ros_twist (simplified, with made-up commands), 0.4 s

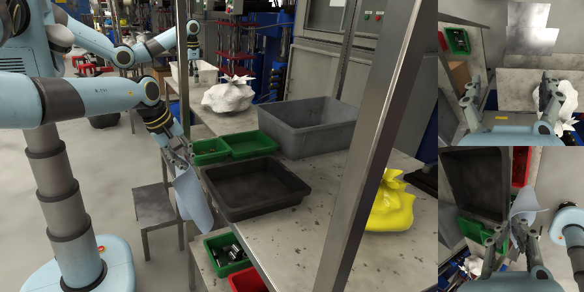R 396 -411 117, 45 5 -89, -89 -8 -45, 3. L 615 241 166, 0 0 -100, 0 100 0, 104. Camera 226 -1023 497, 34 82 -46, 93 -38 1

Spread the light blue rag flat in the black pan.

right_twist: {linear: {x: 0.000, y: 0.000, z: 0.000}, angular: {x: 0.00, y: 0.00, z: 0.00}}
right_gripper: {position: 0.000}
left_twist: {linear: {x: 0.000, y: 0.000, z: 0.000}, angular: {x: 0.00, y: 0.00, z: 0.00}}
left_gripper: {position: 0.104}
